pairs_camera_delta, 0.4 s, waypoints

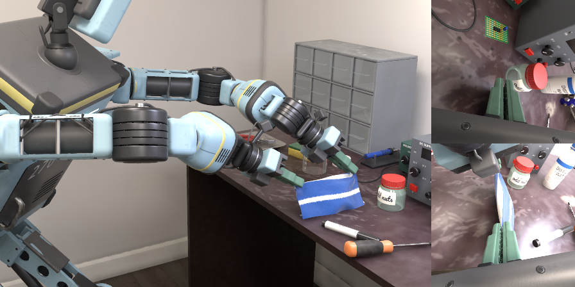R 191 91 1308, 84 42 35, 46 -19 -87, 2. L 336 64 1387, 76 63 17, 42 -28 -86, 3. Camera 1327, 0 -95 -32

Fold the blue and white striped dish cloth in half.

R: position x=-22 y=+12 z=+44 rotation rx=-2.9 ry=+0.4 rz=-1.4 grip=+2 | L: position x=-23 y=+13 z=+44 rotation rx=-3.2 ry=+0.6 rz=-1.9 grip=+2
